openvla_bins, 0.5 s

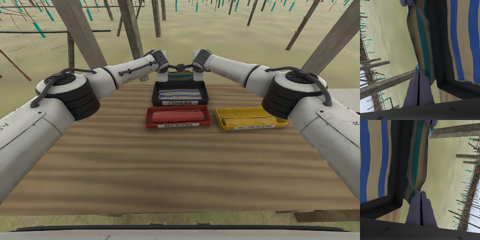R 86 -287 707, -1 -24 97, -1 -97 -24, 2. L -86 -283 707, -1 -23 97, 1 97 23, 2. Base. Head 0 49. Camera 471, 0 -66 -75

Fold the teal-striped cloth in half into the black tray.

129 160 119 92 127 128 0 128 159 119 92 130 127 6 128 128 128 128 128
